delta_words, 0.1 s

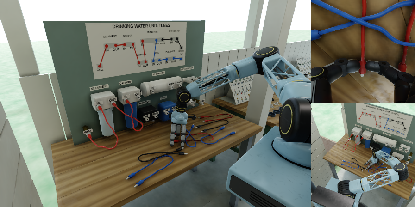R 116 633 958, -12 99 2, -8 1 -100, 8, tips 0 -18 157, 30 126 155, 0 14 159, -30 125 157. Base. Camera 636, -1 39 92, 100 3 0

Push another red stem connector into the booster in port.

R up 6 tipaway 0 close 8t500515492i500498502m500476485r500501498 B500500500
